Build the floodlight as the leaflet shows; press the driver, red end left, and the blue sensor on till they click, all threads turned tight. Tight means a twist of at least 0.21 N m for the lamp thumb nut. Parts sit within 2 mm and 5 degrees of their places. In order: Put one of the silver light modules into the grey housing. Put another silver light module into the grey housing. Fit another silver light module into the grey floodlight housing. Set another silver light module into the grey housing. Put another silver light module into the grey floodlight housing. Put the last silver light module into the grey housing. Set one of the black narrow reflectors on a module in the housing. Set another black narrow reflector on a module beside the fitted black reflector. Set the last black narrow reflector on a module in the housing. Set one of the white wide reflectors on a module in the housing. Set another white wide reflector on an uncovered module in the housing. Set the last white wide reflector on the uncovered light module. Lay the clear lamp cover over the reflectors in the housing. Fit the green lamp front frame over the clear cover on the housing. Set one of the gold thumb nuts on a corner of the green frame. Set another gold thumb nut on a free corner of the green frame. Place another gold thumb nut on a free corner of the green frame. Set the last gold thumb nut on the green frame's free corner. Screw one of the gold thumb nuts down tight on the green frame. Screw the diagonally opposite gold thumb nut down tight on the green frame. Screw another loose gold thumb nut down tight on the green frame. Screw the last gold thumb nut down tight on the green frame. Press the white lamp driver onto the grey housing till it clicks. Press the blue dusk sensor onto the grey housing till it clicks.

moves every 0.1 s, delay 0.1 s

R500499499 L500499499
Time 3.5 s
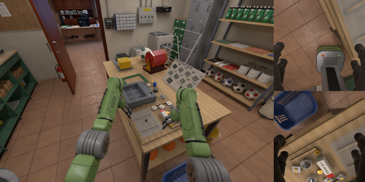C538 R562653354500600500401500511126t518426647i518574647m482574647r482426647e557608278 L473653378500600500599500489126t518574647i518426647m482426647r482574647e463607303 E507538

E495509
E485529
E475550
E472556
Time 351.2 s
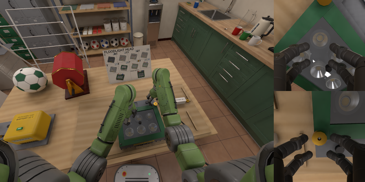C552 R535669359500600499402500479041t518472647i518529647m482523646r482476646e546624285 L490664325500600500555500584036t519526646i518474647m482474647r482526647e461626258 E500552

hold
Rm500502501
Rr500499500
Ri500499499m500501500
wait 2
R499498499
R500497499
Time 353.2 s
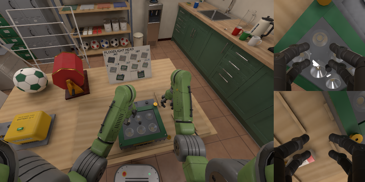C552 R558663348499600500405499532036t518474647i518526647m482526647r482474647e554624275 L490665325500600500555500584036t519526646i518474647m482474647r482526647e460627258 E500552

R530500485499519499500
R529500485499519500500
R529501485500520500500
R529501485500520499500
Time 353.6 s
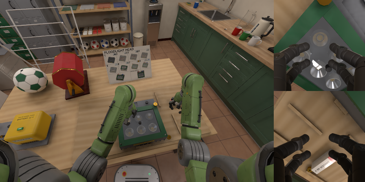C552 R569663342500600500416500554036t518474646i518526647m482526647r482474647e557625270 L490665325500600500555500584036t519526646i518474647m482474647r482526647e460627259 E500552

R530501484500520499500
R530500484500520500500
R529500484500519500500
R529501484499519500500
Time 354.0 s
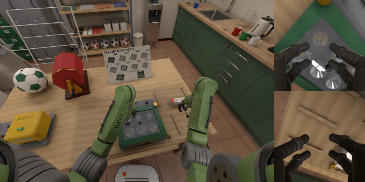C552 R583664336499600501438499579036t518474646i518526647m482526647r482474647e560627267 L490665325500600500555500584036t519526646i518474647m482474647r482526647e460627259 E500552

R529501485499519499500
R529500485500520499500
R528500485500519499500
R526500486500517500500
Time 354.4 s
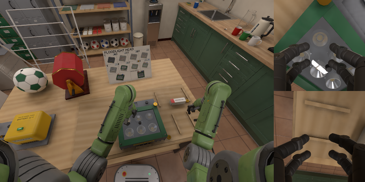C552 R594664330500600500459500591036t518474646i518526647m482526647r482474647e563628265 L490665325500600500555500584036t519526646i518474647m482474647r482526647e460627259 E500552

R520500489500513500500
R513499493500509499500
R505499496
hold
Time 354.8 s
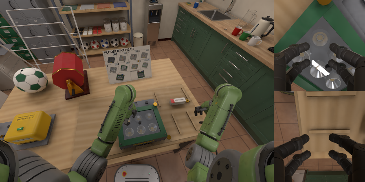C552 R603665326500600500479500598036t518474646i518526647m482526647r482474647e565629265 L490665325500600500555500584036t519526646i518474647m482474647r482526647e460627259 E500552

R499500499500500500500
R499499499
B500499501
B497493506
B491481516
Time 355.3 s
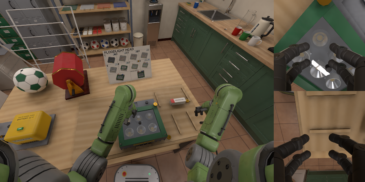C552 R604665326500600500479500598036t518474646i518526647m482526647r482474647e565629265 L490665325500600500555500584036t519526646i518474647m482474647r482526647e460627259 E500552

R501500498 B485467528
B480456537
B478450542
B478449542
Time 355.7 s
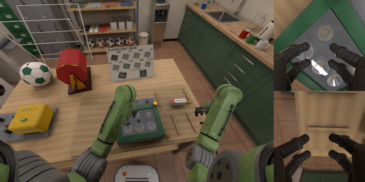C552 R605664325501600500479500598036t518474646i518526647m482526647r482474647e568629263 L492665324501600500555500584036t519526646i518474647m482474647r482526647e463627257 E500552

B479452540
B483460534
B488473524
B494487512
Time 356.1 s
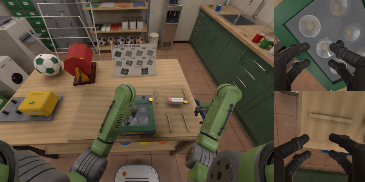C552 R602665327499600500479499598036t518474646i518526647m482526647r482474647e563629266 L489664326499600500555500584036t519526646i518474647m482474647r482526647e458627260 E500552

hold
hold
hold
hold
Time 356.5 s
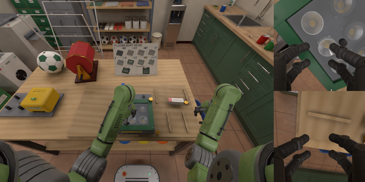C552 R602665326500600500479500598036t518474646i518526647m482526647r482474647e564629265 L489665325500600500554500584036t519526646i518474647m482474647r482526647e459627259 E500552

hold
hold
hold
hold
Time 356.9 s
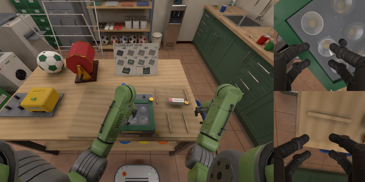C552 R603665326500600500479500598036t518474646i518526647m482526647r482474647e565629265 L490665325500600500555500584036t519526646i518474647m482474647r482526647e460627259 E500552

hold
hold
R500502506500501500500 L505499497500501500500
R502506514500502500500 L514498494
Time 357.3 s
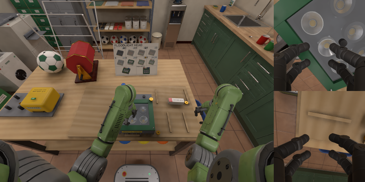C552 R604665326500600500479500598036t518474646i518526647m482526647r482474647e565629264 L490665325500600500555500584036t519526646i518474647m482474647r482526647e461627259 E500552

R503512528500503500500e509501521 L528496491500503500500e506491501
R505517539500505500500e511499528 L539495488500505500500e510487502
R504520547501506500500e512500535 L547494485500506500500e514490505
R504521549501506499500e512502537 L551495484500506499500e518495507
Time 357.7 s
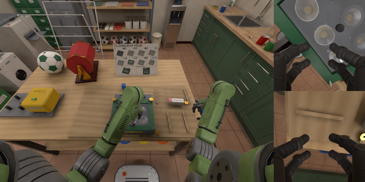C552 R604669335500600499483501598036t518474646i518526647m482526647r482474647e569630273 L499665323500600500557500582036t519526646i518474647m482474647r482526647e463625260 E500552

R504520551502506499500e512498538 L553494484500506499500e521491508
R504519551502507499500 L553495483500506499500
R504519548502507499500 L552497482500506499500
R503518544502506499500 L549500483500505499500
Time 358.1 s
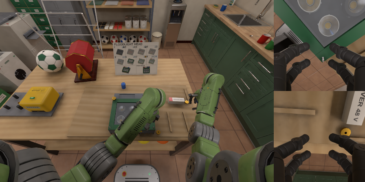C552 R606677358500600498493502600036t518474646i518526647m482526647r482474647e574625289 L523660316499600500565501576036t519526646i518474647m482474647r482526647e472618262 E500552

R502513533502504499500 L540504487500504498500
R501507522502503500500 L529510490500504498500
R500503510 L516518493
L506525496
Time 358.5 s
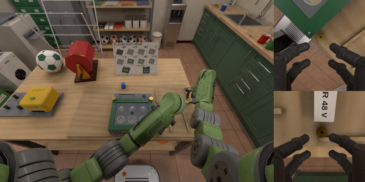C552 R607683372500600498500502600036t518474646i518526647m482526647r482474647e577619301 L540662310499600500570501571036t519526646i518474647m482474647r482526647e481619264 E500552

L501529498
L499531499
L499531500
L499528500
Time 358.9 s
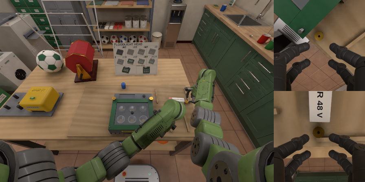C552 R608683373500600500500500600036t518474646i518526647m482526647r482474647e577619302 L542672310500600500570500571036t519526646i518474647m482474647r482526647e481625265 E500552

L499521499
L499513499
L499506499
L498501499
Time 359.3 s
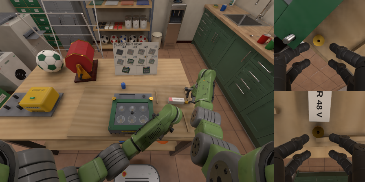C552 R608684373500600500500500600036t518474646i518526647m482526647r482474647e577619302 L542683309500600500570500571036t519526646i518474647m482474647r482526647e480629264 E500552

hold
hold
R499503499 L499504499
R499508498 L499509498
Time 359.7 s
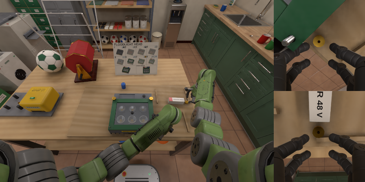C552 R608684373500600500500500600036t518474646i518526647m482526647r482474647e577619302 L542684310500600500570500571036t519526646i518474647m482474647r482526647e480630264 E500552

R499513498 L498514498
R499515498501500499500 L498515498
R499514498 L498515498
R498512498 L499511499
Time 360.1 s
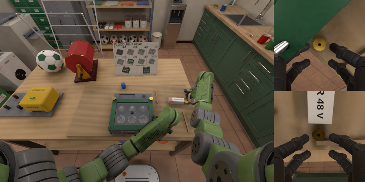C552 R608689373500600500500500600036t518474646i518526647m482526647r482474647e577620302 L542689309500600500570500571036t519526646i518474647m482474647r482526647e480632263 E500552

R499506499 L499506499
L499502499
hold
Rt500502500i500497500m500497500r500503500 Lt500498500i500503500m500504500r500496500
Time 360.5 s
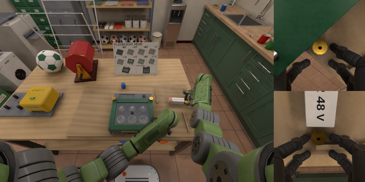C552 R608692373500600500500500600036t518474646i518526647m482526647r482474647e577621302 L542692309500600500570500571036t519526646i518474647m482474647r482526647e479633263 E500552

Rt500508500i500495500m500495500r500505500 Lt500492500i500505500m500506500r500494500
Rt500510500i500495500m500495500r500505500 Lt500493500i500505500m500506499r500494499
Rt500504500i500495500m500495500r500505500 Li500505500m500506500r500494500
Rt500498500i500499500m500495500r500505500 Lt500502500i500505500m500505500r500495500
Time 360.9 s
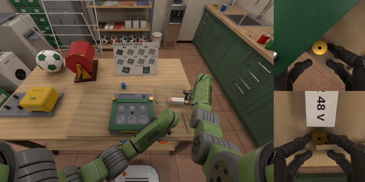C552 R608692373500600500500500600026t518480647i518522647m482522647r482478647e577621302 L542692309500600500570500571026t519520647i518478647m482479647r482521647e479633263 E500552

Rt500501500i500498500m500499500r500501500 Lt500495499i500508498m500507498r500493498
Rt500513496i500482494m500485494r500515494 Lt500484494i500522491m500520491r500480491
Rt500524490i500468485m500471486r500529486 Lt500474488i500533483m500530483r500470483
Rt500526487i500463480m500468482r500532482 Lt500477489i500531484m500522487r500478487
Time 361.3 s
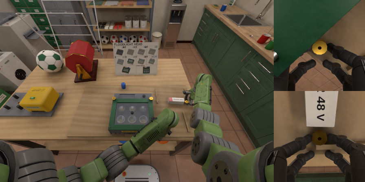C552 R608692373500600500500500600023t518481647i518521647m482516646r482484646e577621302 L542692309500600500570500571022t519519647i518481647m482490644r482511644e479633263 E500552

Rt500522489i500468484m500484491r500516491 Lt500479491i500529487m500515493r500485493
Rt500518492i500473488m500489495r500511495 Lt500481492i500527488m500512494r500487494
Rt500516494i500476490m500492497r500508497 Lt500482493i500526489m500511495r500488495
Rt500514494i500478491m500494497r500506497 Lt500483493i500525489m500510495r500490495
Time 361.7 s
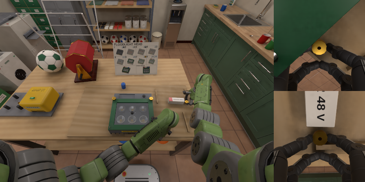C552 R608692373500600500500500600021t518483646i518520647m482506641r482495641e577621302 L542692309500600500570500571021t519518646i518481646m482495642r482506642e479633263 E500552

Rt500513495i500480492m500495498r500505498 Lt500483494i500523491m500509496r500491496
R499497499t500512495i500482493m500497498r500503498 L500498499t500484494i500522491m500508496r500492496
R499488499i500483494m500498499r500502499 L500491499t500485495i500521492m500507497r500493497
R499477499t500511496m500498499r500502499 L499481499t500486495i500519493m500506498r500494498
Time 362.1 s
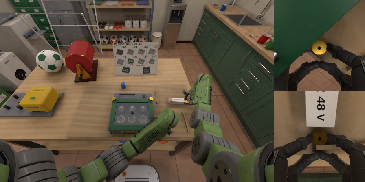C552 R608692373500600500500500600022t518482646i518520647m482506642r482494642e577621302 L542692309500600500570500571021t519518646i518481646m482495642r482506642e479633263 E500552

R499472499 L498467499t500487495i500518493m500504498r500496498
R498473498 L498455499t500488496i500516495m500503499r500497499
R498482498 L498447499t500489496i500514495m500502499r500498499
R499492499 L494446499t500490497m500501500r500499500
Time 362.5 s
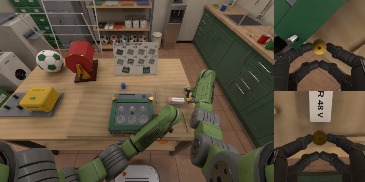C552 R608683373501600501500499600022t518482646i518520647m482507642r482494642e577620301 L542680309501600500570499571022t519518647i518481647m482494642r482507643e480629263 E500552

L483454500t500491497i500513496m500499500r500500501
L471465500i500512496
L457480499t500492497i500511496m500499500r500501500
L447490499i500510497m500499501r500502500
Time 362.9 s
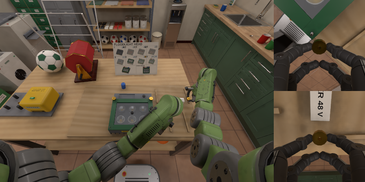C552 R607681373500600500500500600022t518482646i518520647m482507642r482494642e576619301 L536661309501600500570499571022t519518647i518480647m482493643r482507644e477621263 E500552

L442497499t500493497m500499501
L441499499t500492497r500501500
L441501499i500511496m500501499r500499499
L441501499t500491497i500514495m500503499r500497499e476500478
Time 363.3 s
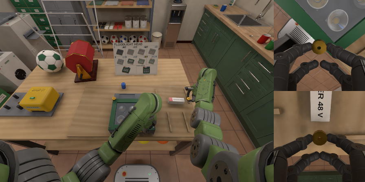C552 R608681373500600500500500600022t518482646i518520647m482507642r482494642e577619301 L517658309502600500570499571022t519518647i518480647m482491644r482509644e463620255 E500552

L441501500t500490497e480502479
Re500500501 L441501500t500489496i500515495m500503499r500497499e485503479
Re500498501 L440500499i500514495e489503480
L441501498t500491497i500513496m500501500r500499500e493500481
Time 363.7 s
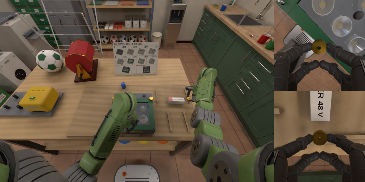C552 R608680373500600500500500600022t518482646i518520647m482507642r482494642e577619302 L490658310502600500570499571022t519518647i518480647m482493643r482507643e454620245 E500552

L448505499500500502500i500512496m500500499e497499484
Re500498501 L457509499m500499500r500501500e500502489
L472511499t500492497i500511496
L485510499r500501500
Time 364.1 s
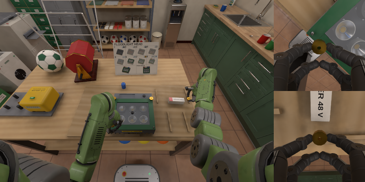C552 R608681373500600500500500600022t518482646i518520647m482507642r482494642e577619302 L469660310501600500570499571022t519518647i518480647m482493643r482508643e453621238 E500552

L494506499
L498502499t499491497i500513496m500501500r500498500
Lt499490496i501514495m500502499r500498499
Lr500498499
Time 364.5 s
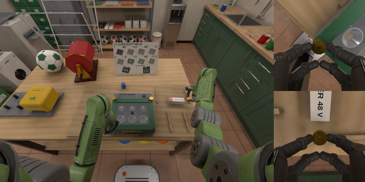C552 R608681373500600500500500600022t518482646i518520647m482507642r482494642e577619302 L465663310500600500570500571022t519518647i518480647m482492643r482508643e453623237 E500552

Lt500491497i500513496
hold
L499502499
L499504499
Ri499484494m500498499r500502499 L499506499
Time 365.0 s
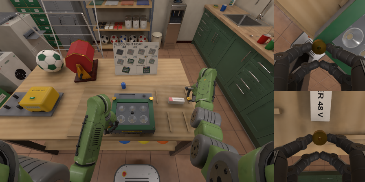C552 R608681373500600500500500600022t518482646i518520647m482507642r482494642e577619302 L465663310500600500570500571022t518518647i518480647m482493643r482507643e453623237 E500552

L499507499
L499506499
hold
hold
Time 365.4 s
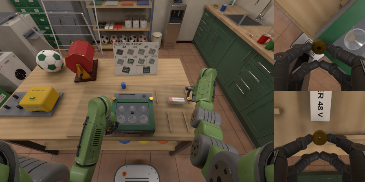C552 R608681373500600500500500600022t518482646i518520647m482507642r482494642e577619302 L465666310500600500570500571022t518518647i518480647m482493643r482507643e453625236 E500552

hold
R495494495 L500502498
R488490490 L500504498
R477486482 L499504499
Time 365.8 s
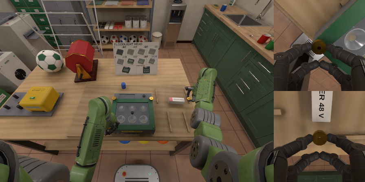C552 R607680372500600501500499600022t518482646i518520647m482507642r482494642e577619301 L465667309500600500570500571022t518518647i518480647m482493643r482507643e452625236 E500552

R468484474 L499503499t500493498i500510497m500501500r500499500
R460485467499500500500 L499502498t500498499i500503499m500501500r500499500
R456487464 L499501498t500501500i500499500m500499500r500501500
R454489464 Lt500501500
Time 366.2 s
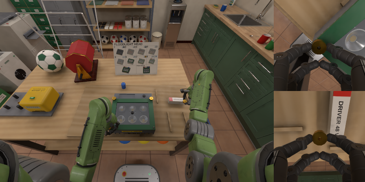C552 R593674361501600501500499600022t518482646i518520647m482507642r482493642e569626291 L465668310500600500570500571024t518519647i518479647m482493643r482507643e453626236 E500552

R455489464 Lt500501500i500498500m500498500r500502500
R455489464 Lt500502500i500497500m500497500r500503500
R455489464e482497466 Lt500505500i500494500m500491501r500509501e500501500
R454489464 L499498499t500509500i500492500m500484503r500516503
